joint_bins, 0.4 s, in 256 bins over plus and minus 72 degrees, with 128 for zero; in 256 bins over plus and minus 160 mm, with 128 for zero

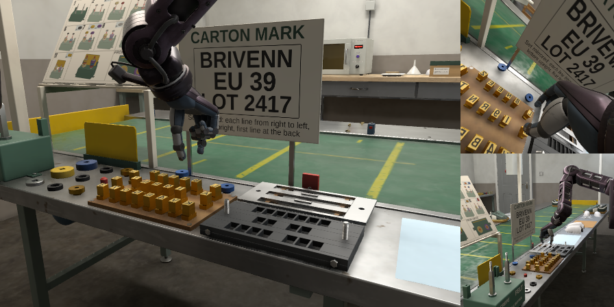R joints 111 13 -133 123 -129 67 -49, 445 -15 96, 0 0 -100, 99 -11 0, 21, tips 13 15 105, 13 62 105, 5 37 62, -9 34 56, -18 33 50. Torso joints 618. Base. Camera -54 -371 242, 84 48 -24, 49 -87 -1

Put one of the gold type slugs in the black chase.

113 133 126 112 119 126 123 55 128 134 128 128 122 128 128 128 129 128 128 129 129 128 128 129 128 128 128
